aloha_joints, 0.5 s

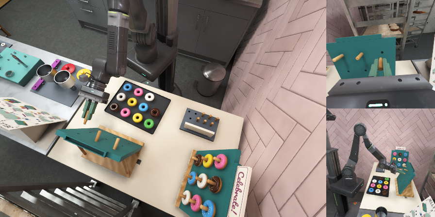R joints -24 26 110 17 -25 -12, 600 146 274, 89 27 -37, 29 -96 -1, 12. Torso joints 531. Base. Camera 597 552 888, -32 -26 -91, -60 80 -1
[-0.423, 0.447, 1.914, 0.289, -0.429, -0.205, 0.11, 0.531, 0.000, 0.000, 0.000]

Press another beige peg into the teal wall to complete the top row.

[-0.413, 0.496, 1.863, 0.309, -0.462, -0.230, 0.00, 0.531, 0.000, 0.000, 0.000]
